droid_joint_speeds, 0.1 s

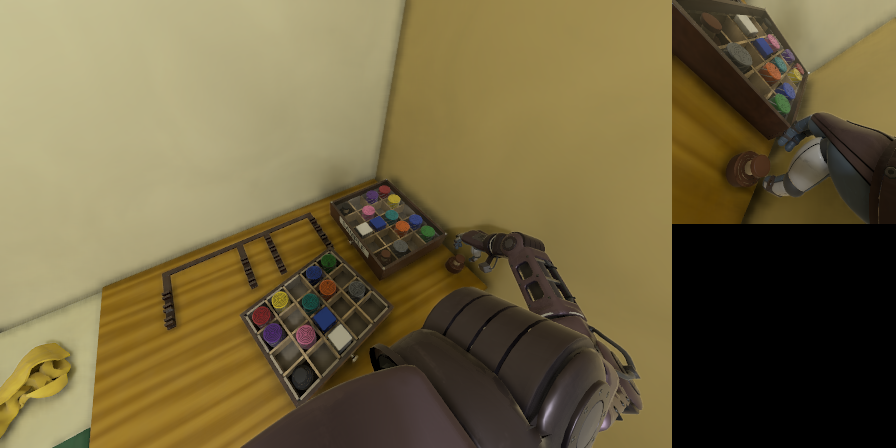R joints -36 39 48 82 67 -49 -44, 225 -596 926, -3 -19 -98, 99 -13 -1, 42, tips 13 12 105, 20 66 105, 5 67 105, -8 34 55, -18 33 50. Torso joints 828. Base. Camera 114 -43 1548, 54 -32 -78, -52 -85 0

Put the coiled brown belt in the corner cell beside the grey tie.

[0.00, 0.00, 0.00, 0.00, 0.00, 0.00, 0.00, 0.47, 0.000, 0.000, 0.000, 0.000, 0.000, 0.000, 0.000, 0.000, 0.000, 0.000, 0.000, 0.000, 0.000, 0.000, 0.000, 0.000, 0.000, 0.000, 0.00]
